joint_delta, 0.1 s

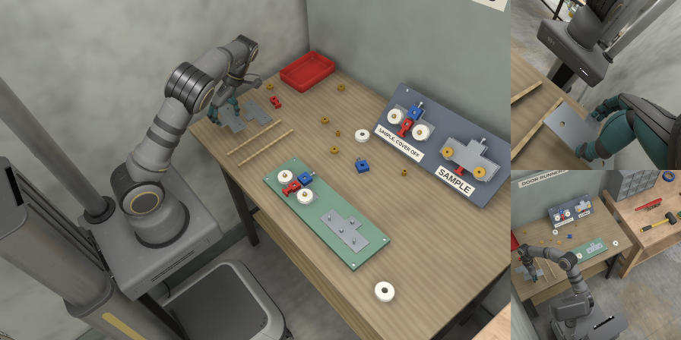R joints 6 45 41 83 -4 90 -137, 390 181 81, 0 0 -100, -99 16 0, 51, tips 12 7 105, 18 68 106, 4 71 105. Torso joints 542. Base. Camera 70 -662 891, 25 59 -77, 80 -57 -17

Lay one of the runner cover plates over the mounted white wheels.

R615428479595601404578485t503527495i500484497m500489498 B500500500
